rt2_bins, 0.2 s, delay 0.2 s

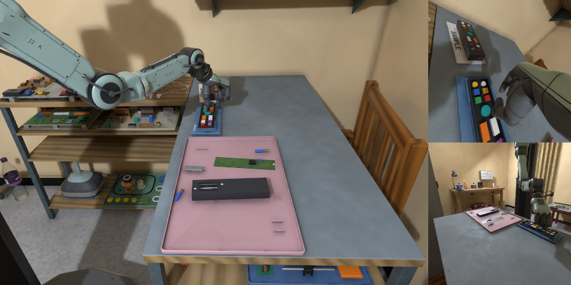R 669 432 852, 2 1 -100, 85 53 3, 6, tips 22 38 128, 24 74 130, 8 52 86, -14 49 77. Camera 433 -659 1359, 17 84 -52, 98 -22 -3

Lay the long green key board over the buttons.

0 131 85 129 128 128 146 242 128 128 128 128 128 128 128 128 128 128 128 128
